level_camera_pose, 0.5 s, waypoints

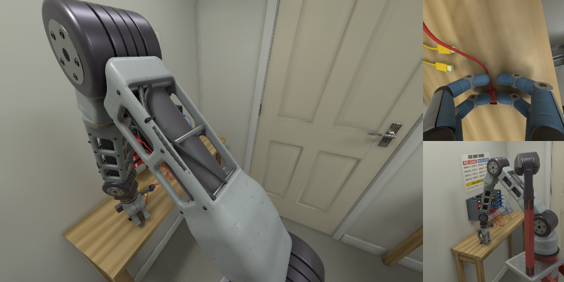R -306 588 388, -10 97 20, 69 21 -69, 10, tips 19 -13 130, 18 13 130, -18 13 131, -18 -13 130. Base. Camera 1414, 0 51 86, 100 0 0
R423647347490597520569521431010t500500500i500500500m500500500r500500500 B500500500

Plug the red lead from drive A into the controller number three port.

R423648347493599516571516431010i500500501
